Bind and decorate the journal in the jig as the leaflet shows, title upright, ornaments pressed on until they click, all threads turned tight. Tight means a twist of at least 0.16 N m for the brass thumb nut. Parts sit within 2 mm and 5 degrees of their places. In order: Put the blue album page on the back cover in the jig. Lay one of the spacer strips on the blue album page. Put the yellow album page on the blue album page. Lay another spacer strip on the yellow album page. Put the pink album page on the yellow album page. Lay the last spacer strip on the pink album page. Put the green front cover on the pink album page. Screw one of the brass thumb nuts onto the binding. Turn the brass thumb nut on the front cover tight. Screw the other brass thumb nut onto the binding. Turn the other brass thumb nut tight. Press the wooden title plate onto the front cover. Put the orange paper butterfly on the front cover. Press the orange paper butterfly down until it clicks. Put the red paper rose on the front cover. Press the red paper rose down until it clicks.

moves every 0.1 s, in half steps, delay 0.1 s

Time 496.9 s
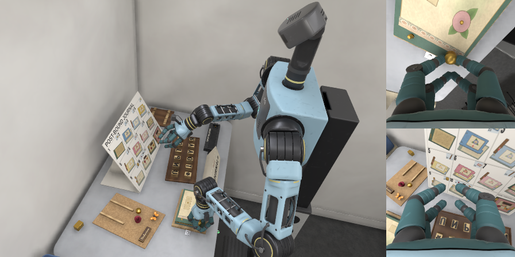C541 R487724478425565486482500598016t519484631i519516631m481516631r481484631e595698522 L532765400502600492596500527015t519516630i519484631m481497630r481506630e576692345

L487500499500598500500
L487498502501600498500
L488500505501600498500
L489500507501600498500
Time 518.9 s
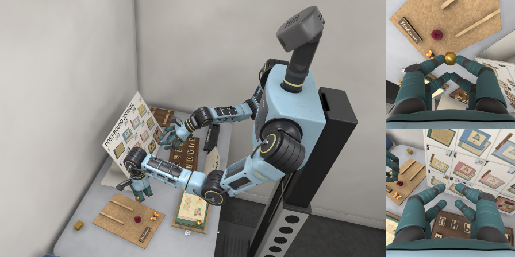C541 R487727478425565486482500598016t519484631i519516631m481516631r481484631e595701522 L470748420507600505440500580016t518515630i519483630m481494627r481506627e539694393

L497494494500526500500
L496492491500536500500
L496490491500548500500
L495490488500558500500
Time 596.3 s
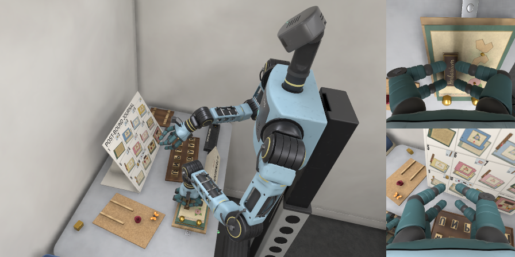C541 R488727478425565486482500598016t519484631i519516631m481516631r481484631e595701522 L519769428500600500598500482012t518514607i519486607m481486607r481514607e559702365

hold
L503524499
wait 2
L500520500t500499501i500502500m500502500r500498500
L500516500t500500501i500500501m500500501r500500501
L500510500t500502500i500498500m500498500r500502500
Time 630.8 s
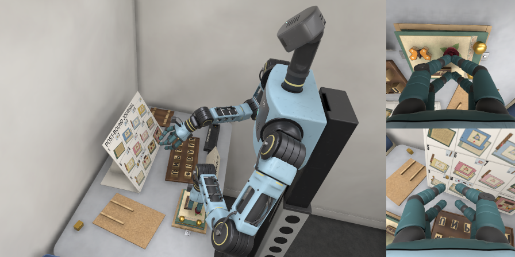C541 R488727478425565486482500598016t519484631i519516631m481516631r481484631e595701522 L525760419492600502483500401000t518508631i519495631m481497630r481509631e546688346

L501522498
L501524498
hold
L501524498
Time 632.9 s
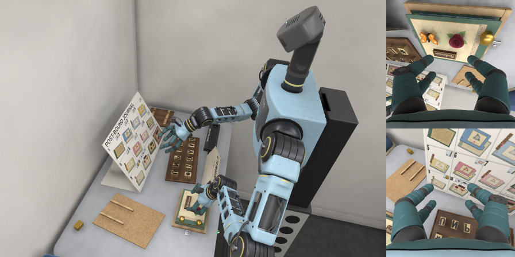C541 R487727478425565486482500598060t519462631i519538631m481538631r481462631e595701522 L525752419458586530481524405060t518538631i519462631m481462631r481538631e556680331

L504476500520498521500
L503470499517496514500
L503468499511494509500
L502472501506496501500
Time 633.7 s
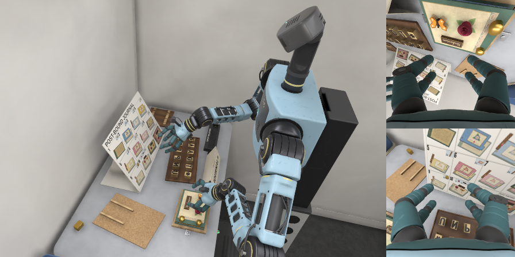C541 R487727478425565486482500598060t519462631i519538631m481538631r481462631e595701522 L525744419448576539481534408060t518538631i519462631m481462631r481538631e560676326

hold
hold
hold
hold
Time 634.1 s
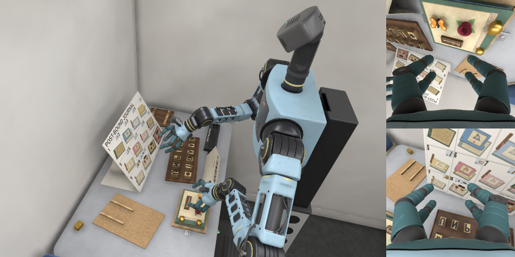C541 R487727478425565486482500598060t519462631i519538631m481538631r481462631e595701522 L526744419448576539481534408060t518538631i519462631m481462631r481538631e560676326

hold
hold
hold
hold
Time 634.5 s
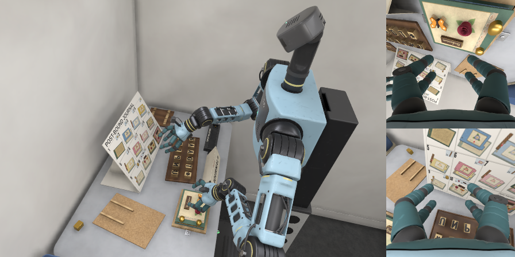C541 R487727478425565486482500598060t519462631i519538631m481538631r481462631e595701522 L525744419448576539481534408060t518538631i519462631m481462631r481538631e560676326

done
